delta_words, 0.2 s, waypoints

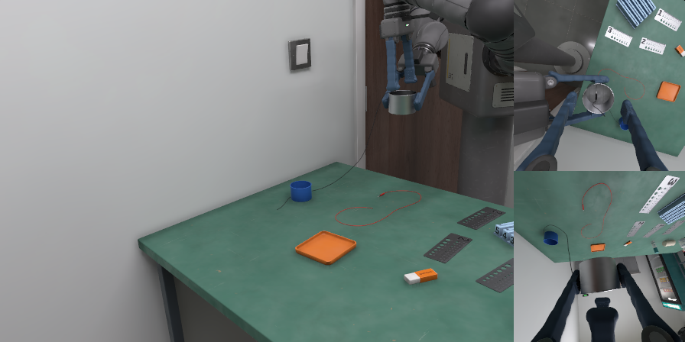R 367 279 1222, -49 59 -64, 79 0 -61, 70. L 366 223 1223, 7 99 -7, -66 0 -75, 90. Camera 535, -3 34 94, 100 8 0

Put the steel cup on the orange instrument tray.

R right 0 close 10 L right 2 down 14 tipaway 0
